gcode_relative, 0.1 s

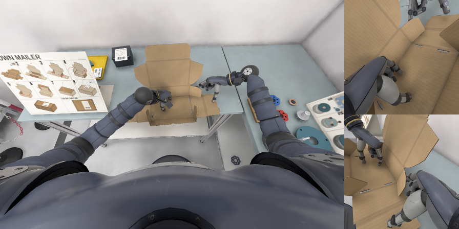R 495 -200 898, -27 38 -89, 67 73 10, 72, tips 15 -12 123, 14 106 123, 6 43 74, -10 40 66, -21 39 60. L 453 11 867, -7 -11 -99, -87 49 1, 34, tips 15 -13 125, 15 -80 125, 6 -44 74, -10 -40 66, -21 -39 59. Base. Head -2 64. Camera 108 -2 1449, 44 -2 -90, -4 -100 0

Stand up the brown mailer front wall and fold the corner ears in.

T1 G91 G1 X-9.1 Y14.1 Z0.4 A-2.6 B-4.3 C-0.4 S71.7
T2 G91 G1 X0.0 Y0.0 Z0.0 A0.0 B0.0 C0.0 S18.7
